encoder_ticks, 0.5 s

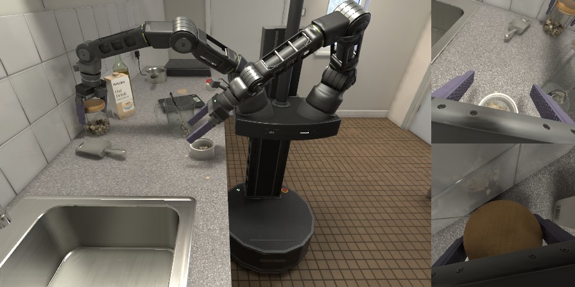R joints 42 35 -59 63 27 62 17, 168 -822 76, -7 -24 -97, -95 31 0, 110. L joints -42 50 19 96 5 11 -40, 344 -399 106, 6 -75 -66, -100 -8 1, 110. Torso joints 574. Camera 1066 -309 506, -85 -1 -53, -1 100 0
2531,2451,1381,2766,2350,2751,2242,110,1575,2619,2261,3137,2100,2170,1597,110,574

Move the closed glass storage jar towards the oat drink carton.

2473,2402,1348,2788,2306,2760,2261,110,1595,2563,2274,3176,2103,2190,1599,110,574
